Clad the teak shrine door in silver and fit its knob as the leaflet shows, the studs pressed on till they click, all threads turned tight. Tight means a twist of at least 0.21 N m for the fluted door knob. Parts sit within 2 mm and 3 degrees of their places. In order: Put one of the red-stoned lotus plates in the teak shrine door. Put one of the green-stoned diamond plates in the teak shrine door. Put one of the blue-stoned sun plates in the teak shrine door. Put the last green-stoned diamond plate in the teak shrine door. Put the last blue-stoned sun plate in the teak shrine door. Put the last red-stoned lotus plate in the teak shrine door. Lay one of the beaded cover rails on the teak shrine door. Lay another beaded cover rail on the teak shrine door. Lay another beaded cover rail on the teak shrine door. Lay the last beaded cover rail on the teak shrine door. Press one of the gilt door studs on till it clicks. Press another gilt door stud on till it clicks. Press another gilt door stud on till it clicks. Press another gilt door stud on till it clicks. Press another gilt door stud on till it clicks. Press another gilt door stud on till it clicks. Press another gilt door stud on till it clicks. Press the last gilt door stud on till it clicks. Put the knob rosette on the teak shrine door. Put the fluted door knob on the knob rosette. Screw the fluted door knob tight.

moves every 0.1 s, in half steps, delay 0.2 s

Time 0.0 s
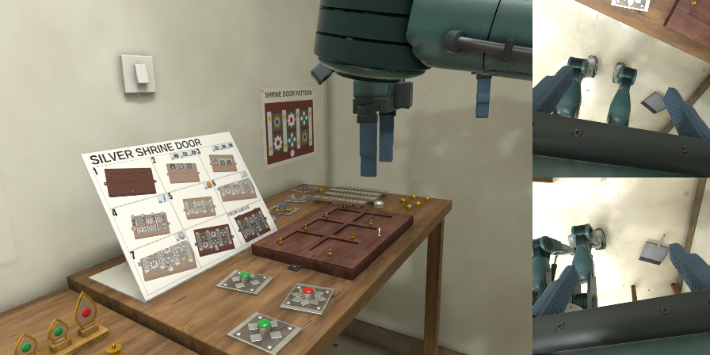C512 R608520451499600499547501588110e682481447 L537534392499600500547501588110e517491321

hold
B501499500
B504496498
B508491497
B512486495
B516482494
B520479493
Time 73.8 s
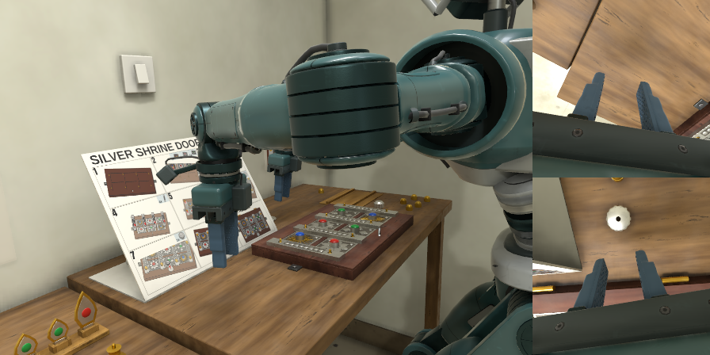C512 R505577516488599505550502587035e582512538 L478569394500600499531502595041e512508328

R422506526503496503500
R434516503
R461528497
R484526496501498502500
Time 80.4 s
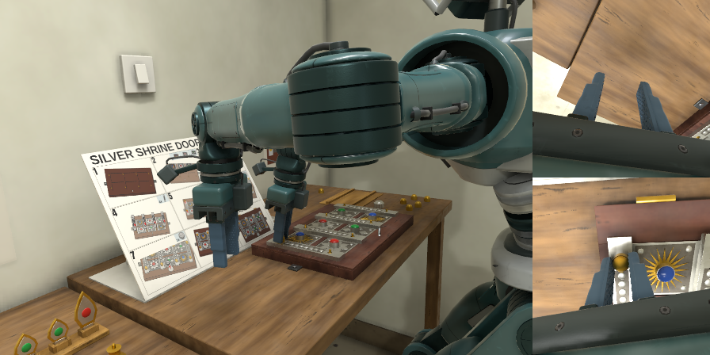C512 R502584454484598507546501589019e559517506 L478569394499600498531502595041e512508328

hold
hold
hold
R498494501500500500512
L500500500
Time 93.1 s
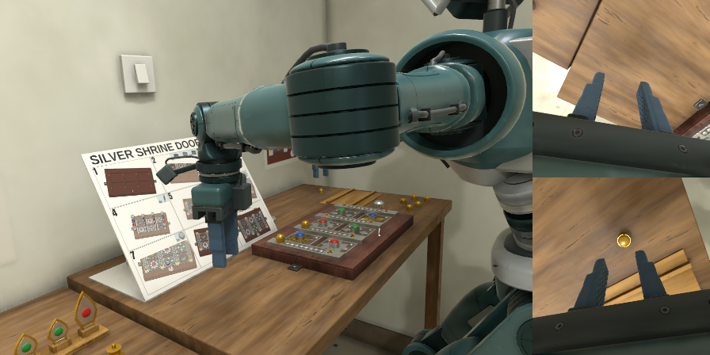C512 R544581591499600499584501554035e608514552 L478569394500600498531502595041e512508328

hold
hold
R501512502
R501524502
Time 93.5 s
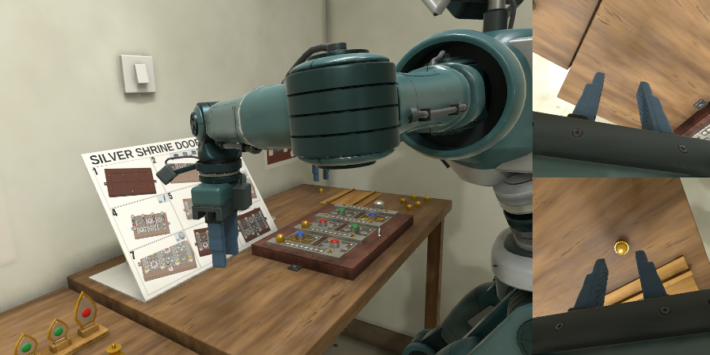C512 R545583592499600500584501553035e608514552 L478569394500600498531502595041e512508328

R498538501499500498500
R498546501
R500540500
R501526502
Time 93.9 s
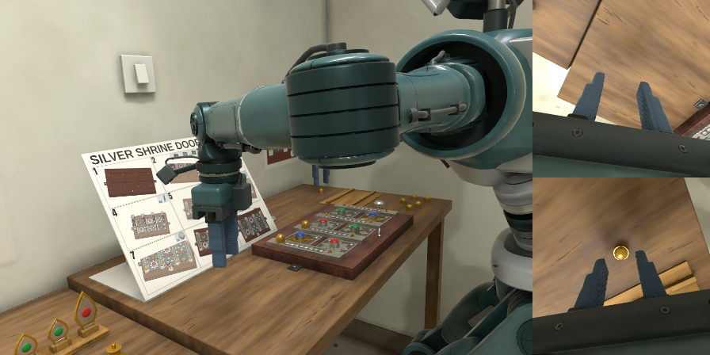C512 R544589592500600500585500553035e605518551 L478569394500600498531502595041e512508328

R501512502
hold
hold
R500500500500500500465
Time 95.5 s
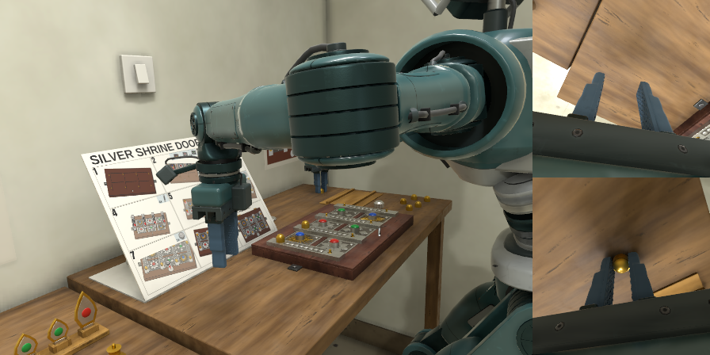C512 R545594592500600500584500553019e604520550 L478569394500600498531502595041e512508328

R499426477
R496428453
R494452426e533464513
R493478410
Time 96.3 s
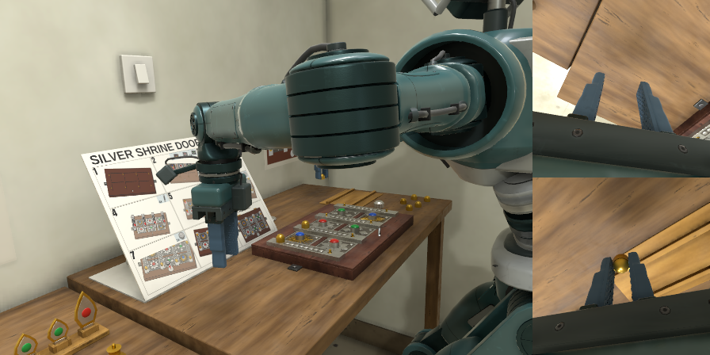C512 R542576568499600500584500554019e615509554 L478569394500600498531502595041e512508328

R492502398
R490502399
R490500399
R490500399
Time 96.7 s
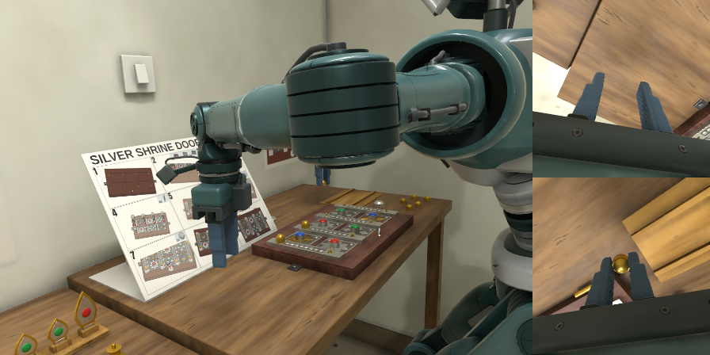C512 R540576545500600500585501553019e614508554 L478569394500600498531502595041e512508328

R490502400e461496489
R490502400
R490500399
R490502400
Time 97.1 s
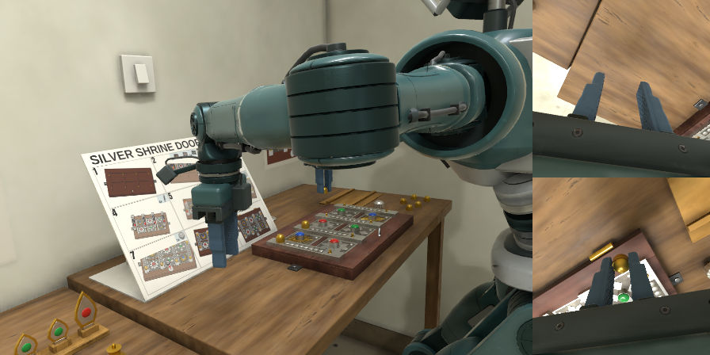C512 R537577520500600499585500553019e604508551 L478569394500600498531502595041e512508328

R491506402
R493512421
R494520452
R498520480
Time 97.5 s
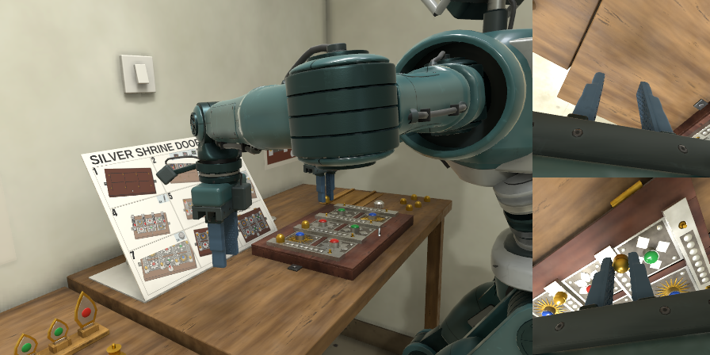C512 R535578499500600499585500553019e593510546 L478569394500600498531502595041e512508328

R500510494
hold
hold
hold
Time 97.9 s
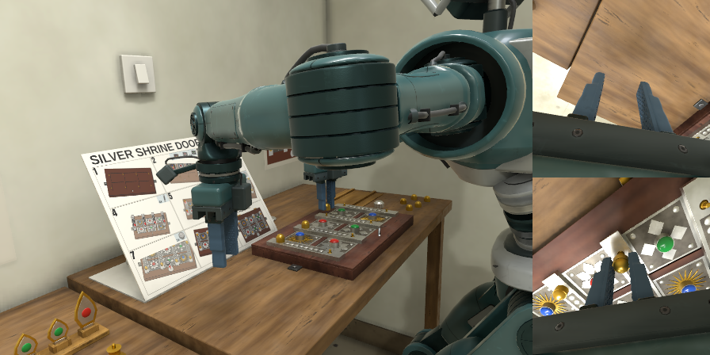C512 R535581496500600498585500553019e591511545 L478569394500600498531502595041e512508328

R499506502501500502500
R499514502
R499518502
R498518501
R500516500
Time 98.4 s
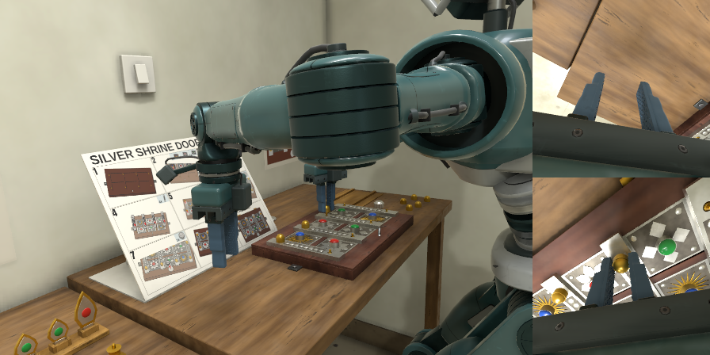C512 R535583497500600499585501553019e591512545 L478569394500600498531502595041e512508328

R500520500
R500526500
R500530500
hold
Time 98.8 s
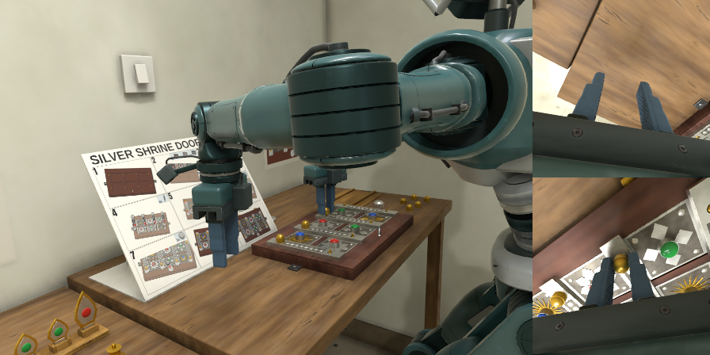C512 R535584497500600499584501553019e591513545 L478569394499600499531502595041e512508328

hold
R499504502
R499494502
R498492501
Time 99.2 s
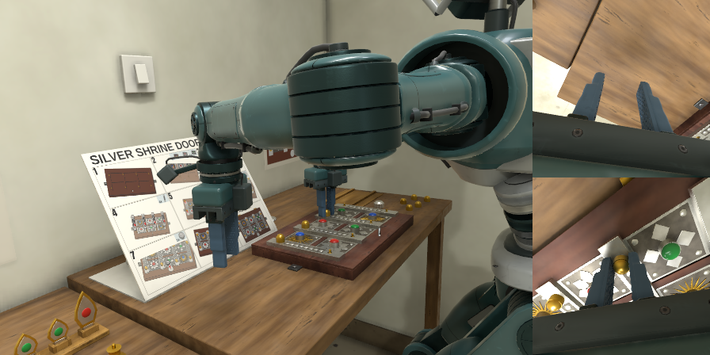C512 R535585497500600499584501553019e591514544 L478569394499600499531502595041e512508328

hold
hold
hold
R498492501500500500512
hold
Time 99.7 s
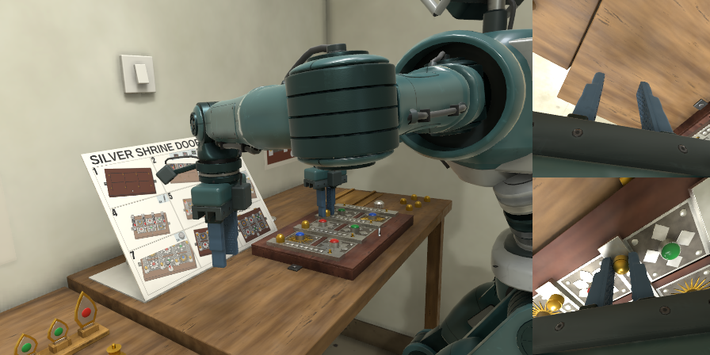C512 R535585497500600499585501553019e591514544 L478569394500600498531502595041e512508328

hold
R502500501
R502498501
R502484499
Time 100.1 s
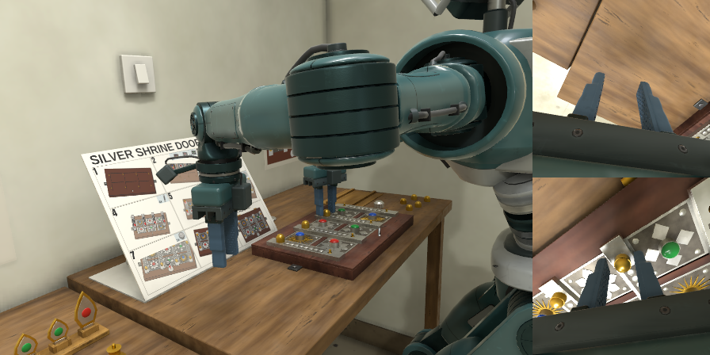C512 R534584497500600499585501553031e591513544 L478569394500600498531502595041e512508328

R504470501500500500504
R522468516
R542474533500498500500
R563486548500494500500e574482538
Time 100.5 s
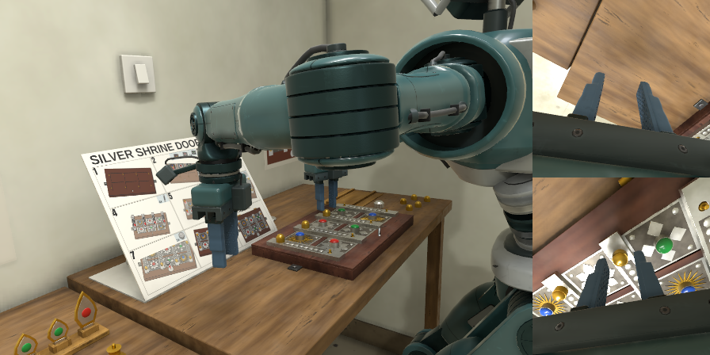C512 R535580497500600499584501553035e592511545 L478569394500600498531502595041e512508328

R576496558500492500500e591486539
R583500560500490500500e602492534
R583500560499490498500
R581500561499490498500
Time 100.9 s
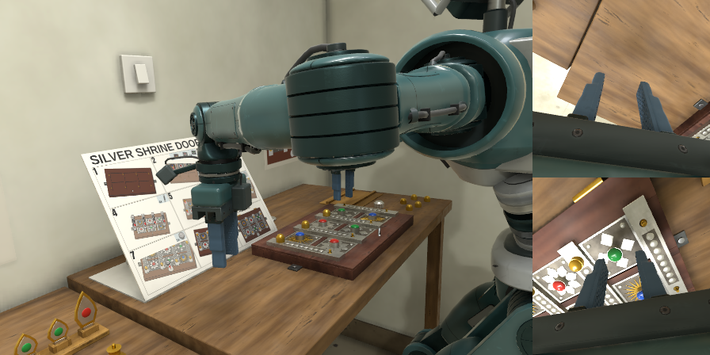C512 R553577510499600499581502558035e613508554 L478569394500600499531501595041e512508328

R582502563500488500500
R584500562502486499500
R583500560501488498500
R583500560499488498500
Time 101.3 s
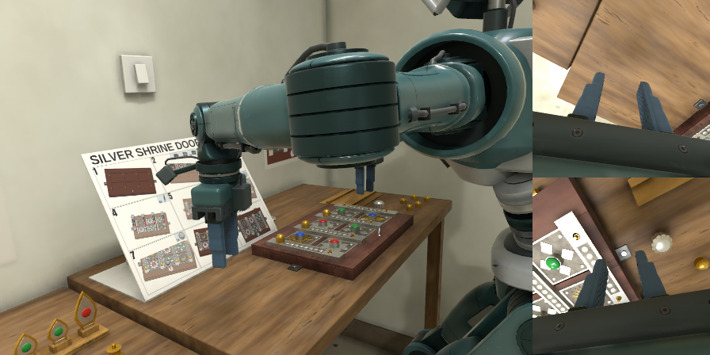C512 R571577524499600499575502566035e639508556 L478569394500600499531501595041e512508328

R581500561499486498500
R581502561502488499500
R581502561502488499500
R583500560499488498500
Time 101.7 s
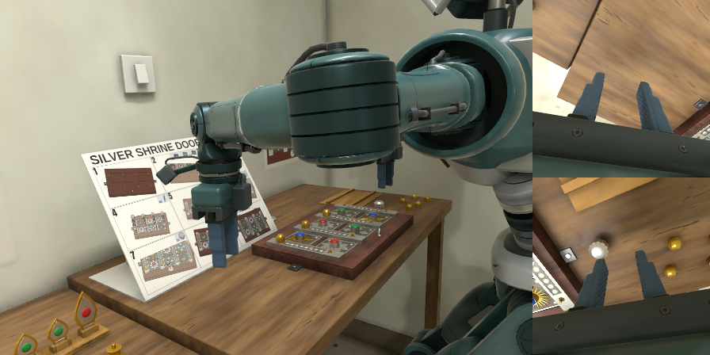C512 R590577537499600499569501572035e663508549 L478569394500600499531501595041e512508328

R583500560499490498500
R579506560500492500500
R571512554500492500500e553506455
R548522535e529506472
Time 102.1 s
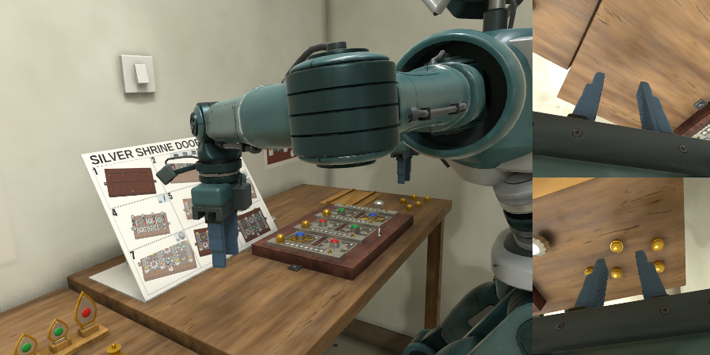C512 R608577551499600499563502578035e681509538 L478569394500600499531501595041e512508328

R524528518e509506489
R508518506
R501506502
hold
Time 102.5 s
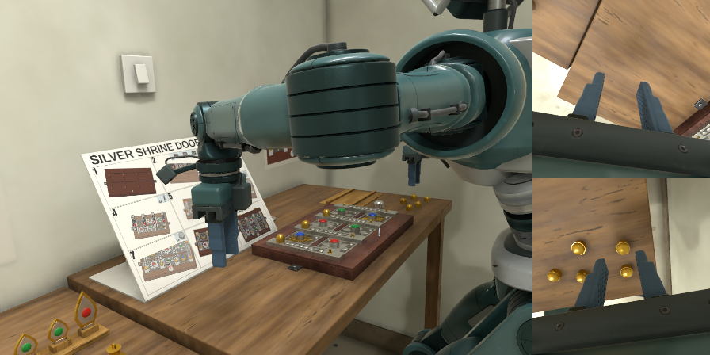C512 R615582556499600499561501579035e685510534 L478569394500600499531502595041e512508328

hold
R500512500
R502524499500498500500
R502538499
R501546502
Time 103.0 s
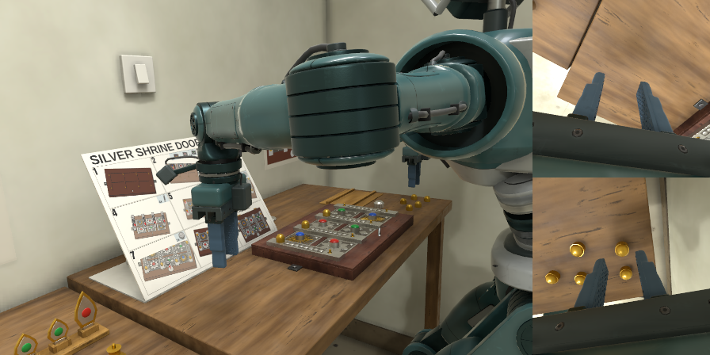C512 R615584556499600499561501579035e685510534 L478569394500600498531502595041e512508328

R501538502
R500524500502500499500
R500512500
hold
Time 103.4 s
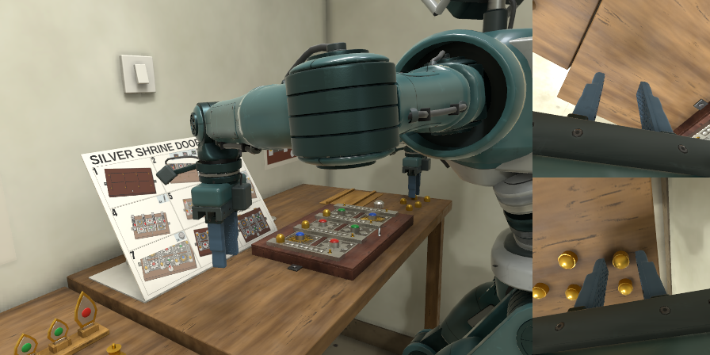C512 R615592556499600499561501579035e683510536 L478569394500600498531502595041e512508328

R500500500
R500500500500500500465
hold
hold
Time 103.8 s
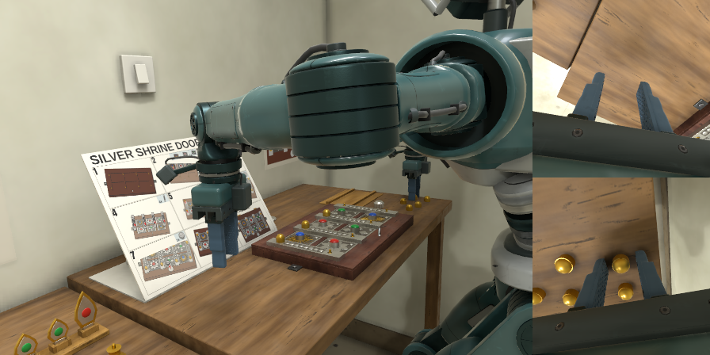C512 R615593556499600500561500579034e682510537 L478569394500600498531502595041e512508328

hold
hold
hold
hold
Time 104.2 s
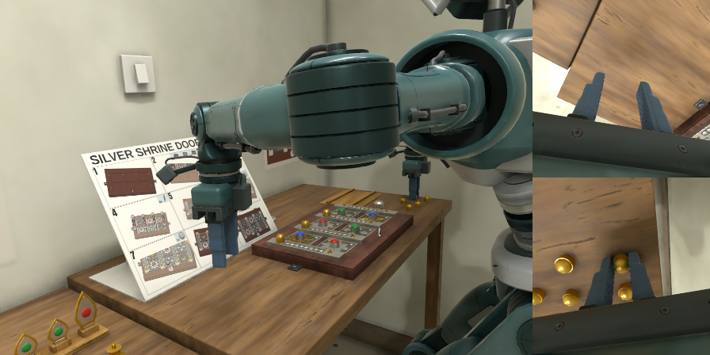C512 R615593556499600500561500579019e682510537 L478569394500600498531502595041e512508328

hold
R500496500
R500480500
R497462497
R484440490
R469426482
R446442466
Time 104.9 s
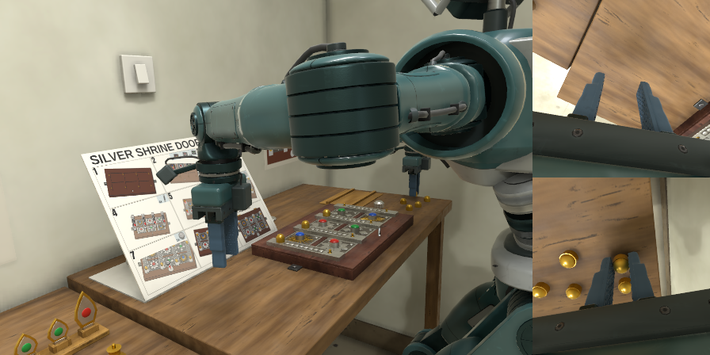C512 R615589556499600500561500580019e684509536 L478569394500600498531502595041e512508328

R426468456
R414488451
R411498448
R413500447e404492548
